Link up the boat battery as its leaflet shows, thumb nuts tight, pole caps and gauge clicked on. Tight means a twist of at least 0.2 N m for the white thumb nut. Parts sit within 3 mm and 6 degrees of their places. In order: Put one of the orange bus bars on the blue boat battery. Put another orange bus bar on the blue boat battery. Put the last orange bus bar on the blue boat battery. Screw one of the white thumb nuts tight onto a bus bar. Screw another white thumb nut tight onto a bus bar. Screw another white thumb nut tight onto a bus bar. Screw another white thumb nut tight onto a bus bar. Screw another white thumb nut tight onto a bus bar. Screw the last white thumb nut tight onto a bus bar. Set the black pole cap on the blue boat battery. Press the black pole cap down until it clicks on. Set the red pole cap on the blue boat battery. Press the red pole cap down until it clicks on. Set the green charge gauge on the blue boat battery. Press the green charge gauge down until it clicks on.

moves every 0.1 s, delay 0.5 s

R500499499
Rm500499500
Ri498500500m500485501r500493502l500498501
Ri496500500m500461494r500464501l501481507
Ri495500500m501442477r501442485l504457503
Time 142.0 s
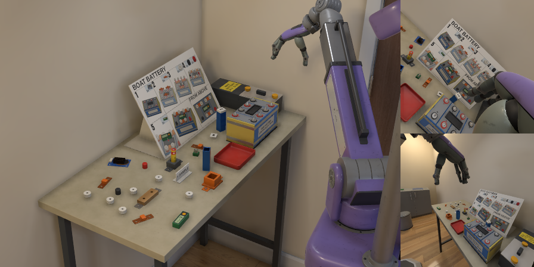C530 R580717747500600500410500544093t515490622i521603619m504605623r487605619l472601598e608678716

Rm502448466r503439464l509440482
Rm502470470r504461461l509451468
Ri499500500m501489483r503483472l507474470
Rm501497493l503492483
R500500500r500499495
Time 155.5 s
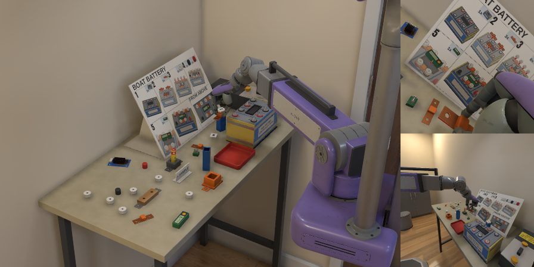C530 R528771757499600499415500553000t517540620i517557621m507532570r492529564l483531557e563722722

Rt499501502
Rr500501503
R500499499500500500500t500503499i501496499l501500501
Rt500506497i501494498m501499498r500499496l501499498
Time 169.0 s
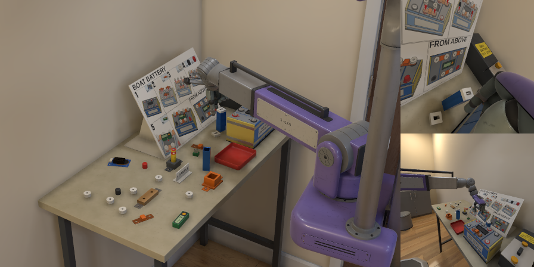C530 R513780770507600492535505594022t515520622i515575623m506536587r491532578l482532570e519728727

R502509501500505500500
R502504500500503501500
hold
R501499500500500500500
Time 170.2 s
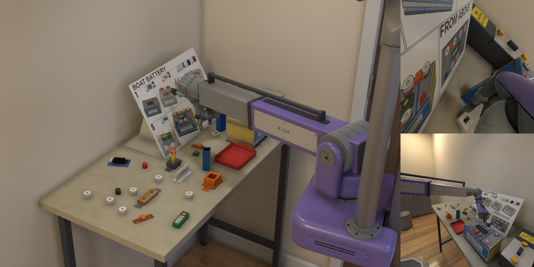C530 R509798776503600491563506578022t515520622i515575623m506536587r491532578l482532570e509743737

R502505498
R502501497499500500500
R502499495498501499500
R501499493498502499500
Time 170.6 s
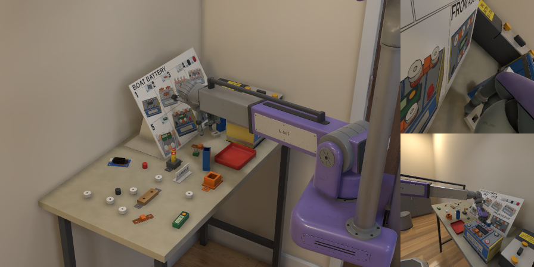C530 R510805777503600491563506578022t515520622i515575623m506536587r491532578l482532570e510749738

R499499492498502499500
R499499492497502499500
R500499492497502499500
R500499492497501499500
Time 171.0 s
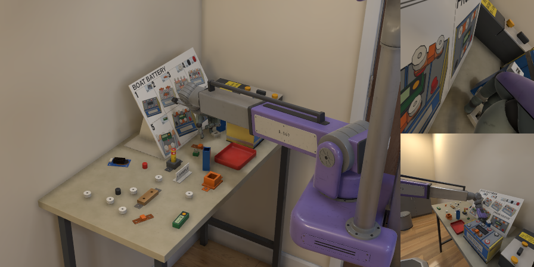C530 R510806776503599489563506577022t515520622i515575623m506536587r491532578l482532570e510750738

R500498492497501499500
R500498494498501499500
R499497497499501499500
R498494499
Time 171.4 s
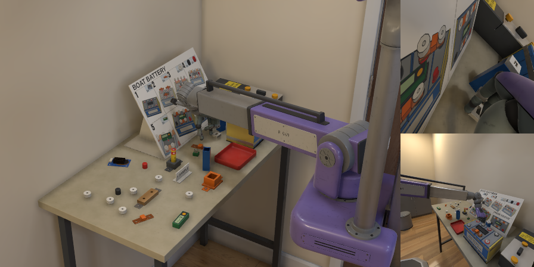C530 R510807772504599485565508575022t515520622i515575623m506536587r491532578l482532570e508750737

R498488498
R498483497
R497479494
R496478492
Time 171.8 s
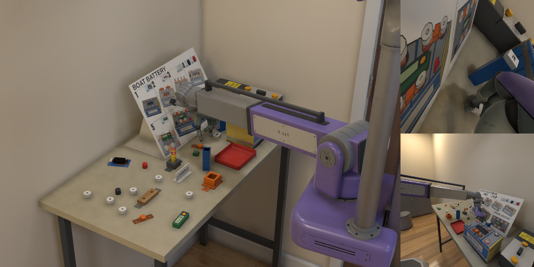C530 R510806770506598482567509574022t515520622i515575623m506536587r491532578l482532570e507749736

R498486494
R500495498
hold
hold
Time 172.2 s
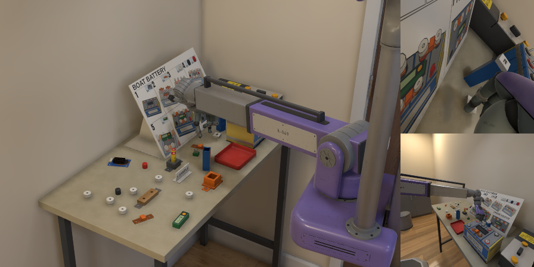C530 R508799768506598482567509574022t515520622i515575623m506536587r491532578l482532570e506744735

hold
hold
R502499500
hold
hold
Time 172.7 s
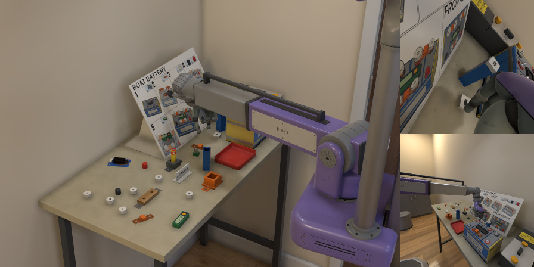C530 R507796767506598482567509574022t515520622i515575623m506536587r491532578l482532570e505741734

hold
R502498490t500504500i500498500
R503496480501499501500t500506500i500497500
R505496474504495505500
R506497474508490510500t500504500i500497500
R507499478510486513500t500503500i500497500
R506501483510485515500
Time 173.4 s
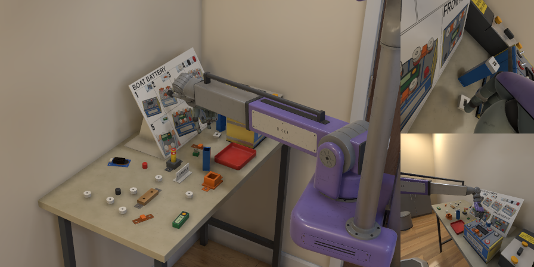C530 R508796767506598482567509574022t515520622i515575623m506536587r491532578l482532570e506741733

R504503488508488513500i500497500
R503504492506491510500t500503499
R502505496504494507500t499500500i500501500
R502504498502496505500t500499500i499500500
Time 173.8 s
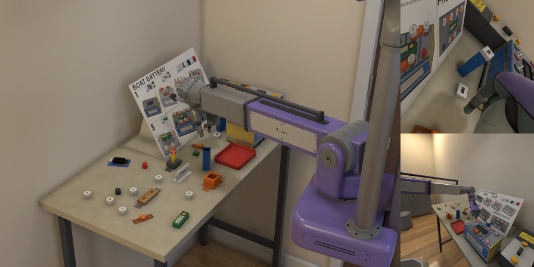C530 R509795757497600491558509581014t515526622i515572623m506536587r491532578l482532570e517740716

Rt500504499i500496499m500500499r500500499
R501500500501500501500t500499500i499500500m500500501
R500500500t500501500i501500500m500500501
Rt501504499i501496500m500499499r500499498l501500499
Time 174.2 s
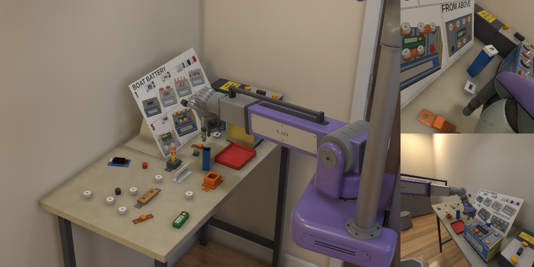C530 R510797752481598500541508591010t515528621i516569623m506536587r491532578l482532570e529743706

Rt501510497i502489498m500498496r500499496l501499496
Rt501512497i501488498l502499496
R497501502t499494502i499505501m500501501r500500501l500501502
R491504507l500501502
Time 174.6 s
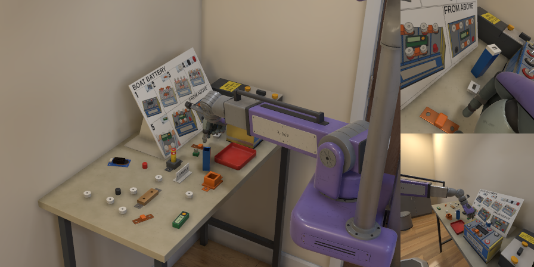C530 R510798752478597501539508592009t515529621i515568623m506536587r491532578l482532570e530743706

R487508509
R488513508l500500502
R492515506
R497514503
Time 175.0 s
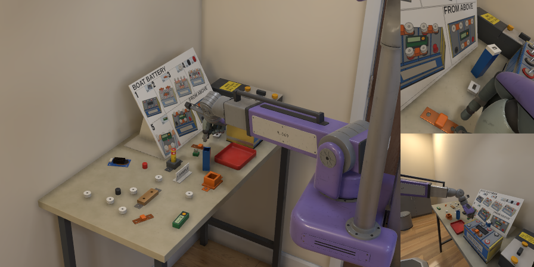C530 R510798752478597501539508592000t516538619i517558621m506535584r491531575l483531566e529744706

R500512500
R501508500
R501503500
R501501500
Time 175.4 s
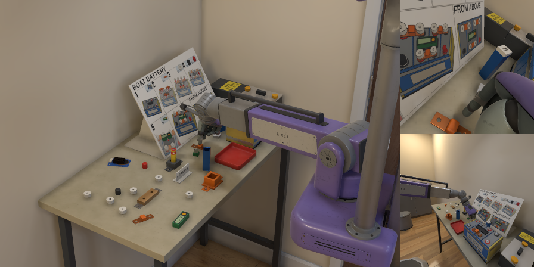C530 R505803756478598501539508592010t515527622i515568623m506536586r491531578l482532569e524748710

Rt500504500i500497500
Rt501507500i501494499
hold
Rt500506500
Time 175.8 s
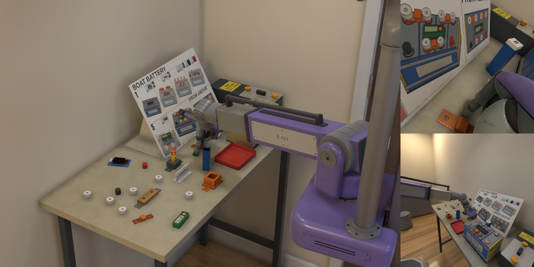C530 R504807756478597501539508592011t515527622i515568623m506536586r491531578l482532570e524752710

Rt500503498i499500500r500500499
Rt500508497i500494499m500499497r500499497l500500499
Rt501512495i501488497m500498496r500499496l501499496
Ri502487497m500498496r500499496l502499496
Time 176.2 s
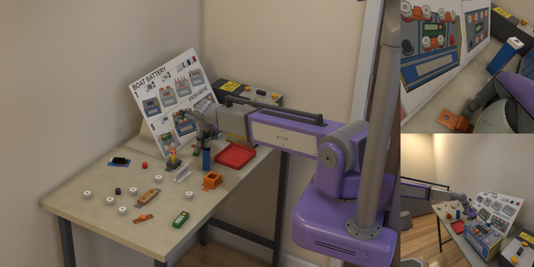C530 R504808756478597501539508592005t515531622i516564622m506536586r491531578l482532570e524752710

R501498500i502487497m500498496r500499496l502500496
R501493500m500498496r500499496l502500496
R501487500m500499496r500499496l501499496
R500483499m500499496r500499496l501499496
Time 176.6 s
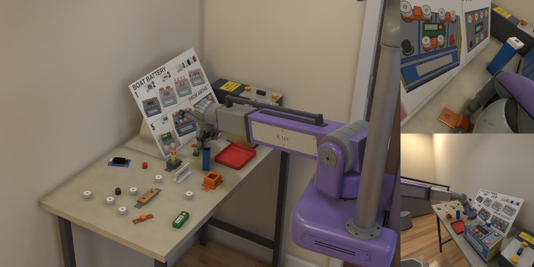C530 R504808756478597501539508592002t515533622i515565623m506536585r491531577l482532569e524752710

R500481499m500499496r500499496l500499496
R501487500m500499496r500499496
R501495500m500499496r500499496l500500498
Rm500499496r500500496l500501499
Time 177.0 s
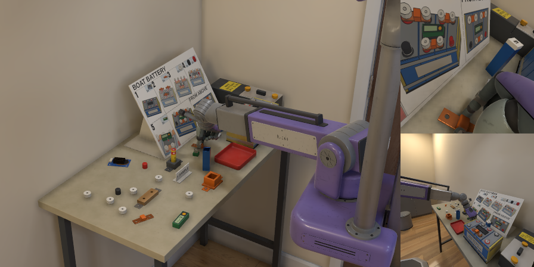C530 R504806756478597501539508592000t515533621i516564622m506533580r492530573l484531563e524750710

hold
R501497500500499500500m500500497r500500497l500501499
R501488500500497500500
R502476501500494500500m500501498r500500497
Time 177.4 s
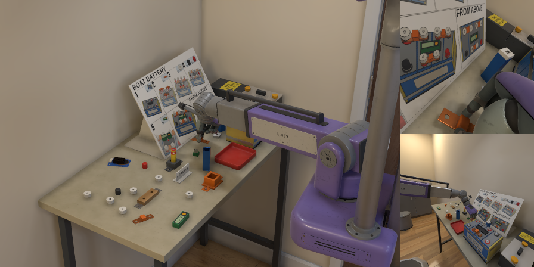C530 R505800756478597501539508592000t515533621i516564622m507532575r492528569l484530559e525745710

R506464504500486500500
R510457507500477500500
R517457511500469500500
R524460515501465500500
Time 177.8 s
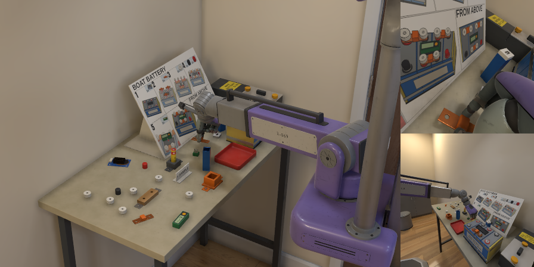C530 R504799756478598501538508592000t515533621i516564622m507532572r492528566l483531557e525744710

R531467519502462500500
R534476521501461500500
R538483524501461501500
R540489525501462501500
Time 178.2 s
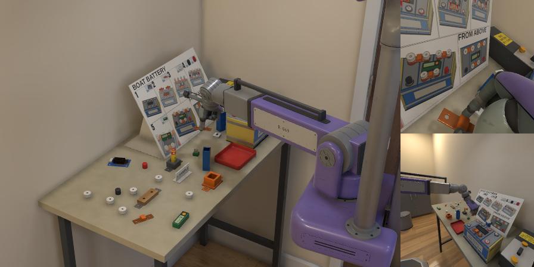C530 R507783758479598495513508599000t515533621i516564622m507533570r492528565l483531556e536730714

R539496524501467501500
R534502521501474501500
R526509515500481500500
R517514509500487500500
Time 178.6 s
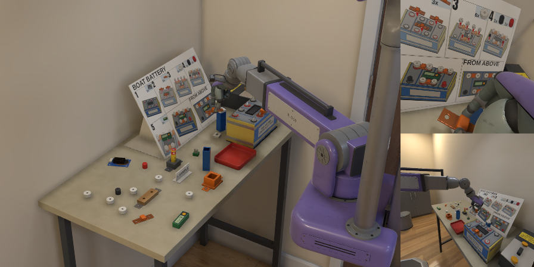C530 R521771766485598486458507590000t515533621i516564622m507533570r492528565l483531556e557721730

R508513504500493500500
R503509501
R501505500
hold
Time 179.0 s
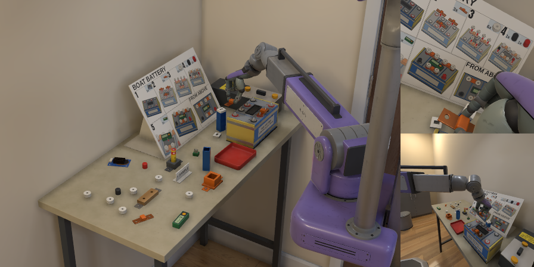C530 R537770776490598482422504563000t515533621i516564622m507533570r492528565l483531556e573722747

hold
hold
hold
R500502499500500499500
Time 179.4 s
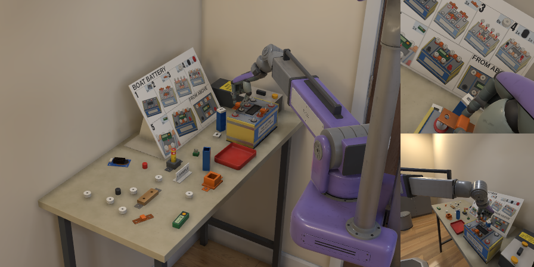C530 R540775778492598481417504555000t515533621i516564622m507533570r492528565l483531556e575726751

R500505499
R500508499
R500509499
R500508499
R500506499
hold
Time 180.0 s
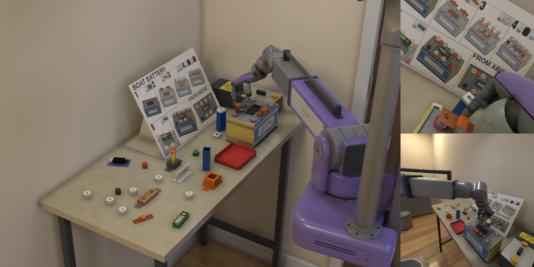C530 R540776778493598481417505556000t515533621i516564622m507533570r492528565l483531556e575726751

hold
hold
Rt501505499i501494499
Rt499500500i500499500r500500501
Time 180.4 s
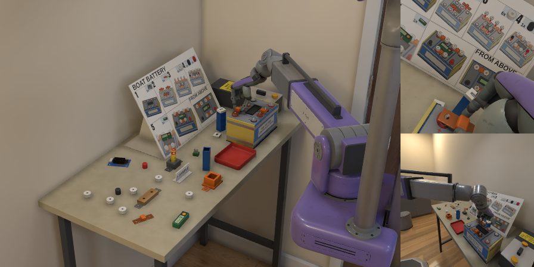C530 R540780778493598481417505555000t515533621i516564622m507533570r492528565l483531556e575730750

Rt500499500i500501500r500500501
Rr500500499
Rt500499500i500501500r500500499
Ri500501500
Rt500498500i500502500
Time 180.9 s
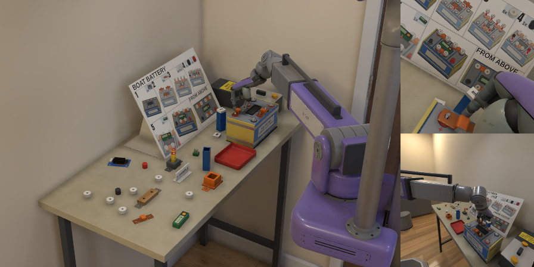C530 R540780778493598481417505556001t515533622i516564622m507533570r492528565l483531556e575730750

hold
Rt501498500m500500503r500500502l500500502
Rt501497500i500502500m500500506r500501506l499500505
R500497499m500502511l499500510
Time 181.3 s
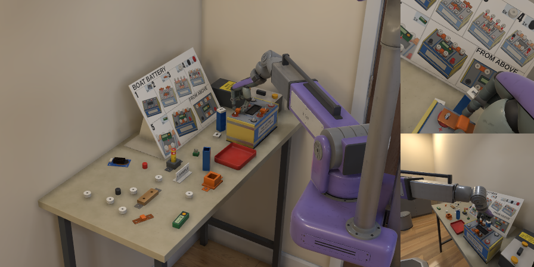C530 R540780778493598481417505556004t514531622i516566623m507533570r492528565l483531556e575730750

R500492499t500498500i499501500m500502507r499502508l499501507
R500488500m500501504r499501504l500501505
R500486500t500499500m500501503r500501503
R501489499r500501503l500501502
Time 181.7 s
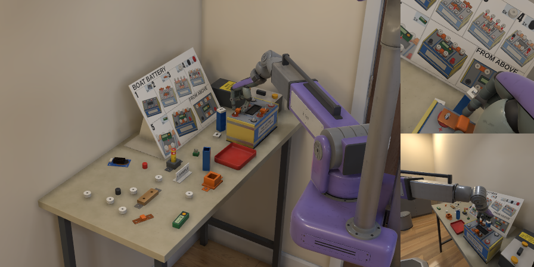C530 R540780778493598481417505556006t515529622i516567623m507533572r492528567l483531557e575730750

Rm500501503l500501502
Rm499501503r500501502l500501504
Rm499501503l500500504
Rm500501503
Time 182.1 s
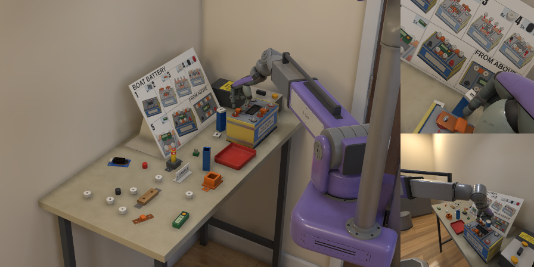C530 R540777778493598481417505556010t515527622i515569623m507534580r491530574l482532566e575726750

R496497495t500503499i500499500l500500501
R490492488t500499500i500502500
R481492479t500501500i500501500
R471498470501501499500t500498500
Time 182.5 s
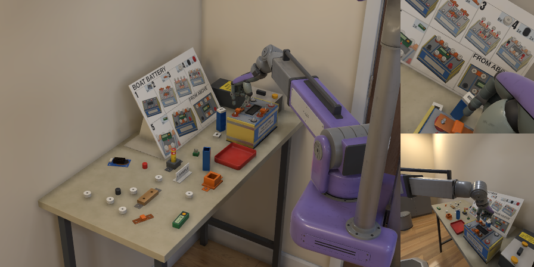C530 R540775778493598481417505555011t515526622i515569623m506535584r492531577l482533569e575725750

R463503465501503499500t500499500
R457505462501504500500
R454506462502504500500
R453508462502504500500
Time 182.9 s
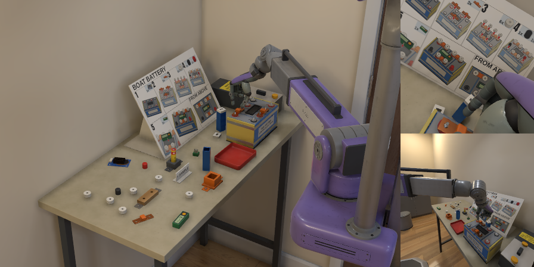C530 R537773774493598481417505556011t515527622i515569623m507536586r492531578l482532570e571723746

R453508462502504500500
R455507462502504499500
R455507459502505499500
R457507457502506499500
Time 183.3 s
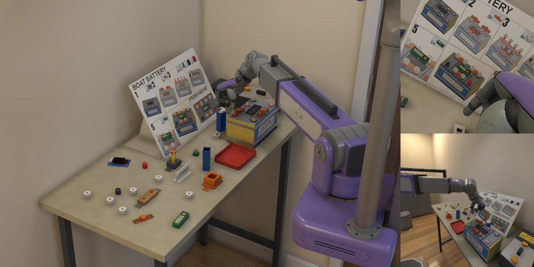C530 R520775759494598483420505559012t515526622i515570623m507536586r492531578l482532570e556725729

R461507456503506499500
R464508453503505499500
R469508449502505500500
R472507446502506500500
